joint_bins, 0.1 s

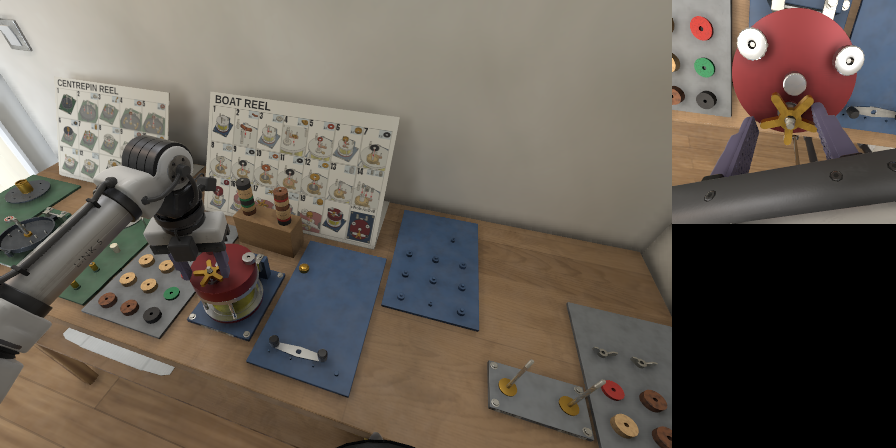R joints -107 91 78 111 -96 -101 153, 523 360 149, 0 0 -100, 38 -93 0, 57. Torso joints 646. Base. Head 18 43. Camera 249 26 603, 70 23 -68, 31 -95 0

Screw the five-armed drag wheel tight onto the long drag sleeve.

125 127 127 131 128 127 129 148 128 128 128 128 128 128
